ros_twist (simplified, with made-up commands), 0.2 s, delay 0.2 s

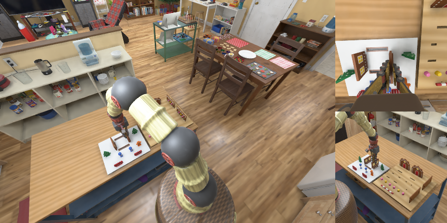R 615 125 959, 0 0 -100, -6 -100 0, 7. Base. Camera 42 149 1846, 50 -37 -78, -58 -81 0

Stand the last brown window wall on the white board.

twist: {linear: {x: 0.000, y: -0.002, z: -0.014}, angular: {x: 0.00, y: 0.00, z: 0.00}}
gripper: {position: 0.000}
cmd_vel: {linear: {x: 0.000, y: 0.000}, angular: {z: 0.00}}
